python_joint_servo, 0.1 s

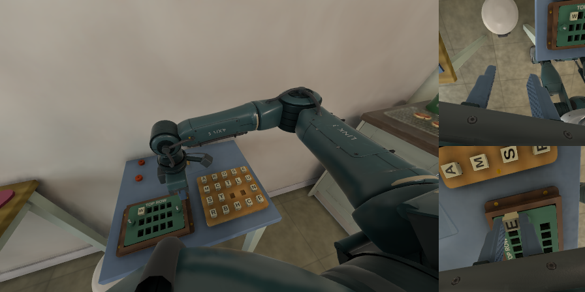R joints 91 14 -97 102 -90 84 -2, 382 12 96, -1 -1 -100, -100 0 1, 21. L joints 115 76 -86 119 -71 111 -152, 341 335 284, 0 1 -100, -32 -95 -1, 44. Torso joints 382. Base. Camera 110 -25 498, 72 -22 -65, -29 -96 0
right.servo_j([1.584, 0.243, -1.690, 1.786, -1.572, 1.461, -0.033])
right.gripper.move(0.021)
left.servo_j([2.002, 1.319, -1.506, 2.072, -1.236, 1.937, -2.652])
left.gripper.move(0.044)
torso.move(0.382)
base.move(0.000, 0.000, 0.000)

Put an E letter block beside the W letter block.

right.servo_j([1.573, 0.077, -1.676, 1.624, -1.567, 1.466, -0.029])
right.gripper.move(0.015)
